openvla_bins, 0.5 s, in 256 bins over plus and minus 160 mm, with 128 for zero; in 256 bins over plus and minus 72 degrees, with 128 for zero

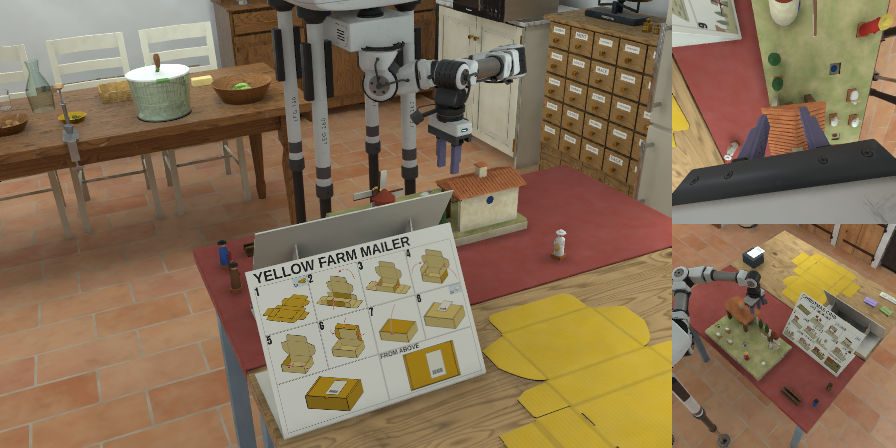R 274 -144 1641, 4 89 46, -48 -39 79, 43. Base. Camera 847, -5 -89 -46

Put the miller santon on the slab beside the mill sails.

210 141 93 128 118 123 99 128 128 128
